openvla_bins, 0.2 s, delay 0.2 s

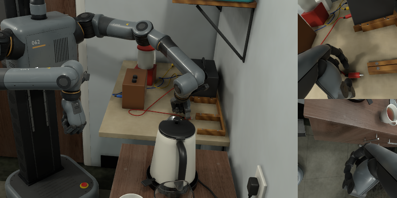R -286 104 1236, -55 57 61, 58 79 -22, 0, tips 17 40 107, 24 50 109, 6 44 69, -13 41 62. L 155 74 1522, 20 88 43, 34 35 -87, 12, tips 17 -27 108, 26 -66 109, 6 -44 75, -13 -40 67. Base. Camera 798, 5 -88 -48

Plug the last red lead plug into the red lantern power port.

128 128 128 128 128 128 0 128 128 128 128 128 128 128 128 128 128 128 128 128 131 130 128 127 128 31 128 128 128 128 128 128 128 128 128 128 128 128 128 128 128
